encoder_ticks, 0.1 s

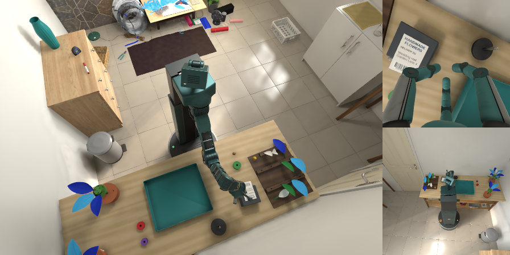R joints 9 46 96 45 -112 115, 624 -12 159, 33 -4 -94, -22 -98 -4, 28, tips 0 -22 152, 20 11 152, -20 11 153. Torso joints 556. Base. Camera 614 -299 1478, -37 17 -92, 43 90 -1
2151,2573,3140,2556,774,3362,28,0,-22,152,20,11,152,-20,11,153,556,0,0,2048

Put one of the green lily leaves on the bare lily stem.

2075,2581,3139,2551,778,3414,28,0,-22,152,19,11,152,-19,11,152,556,0,0,2048
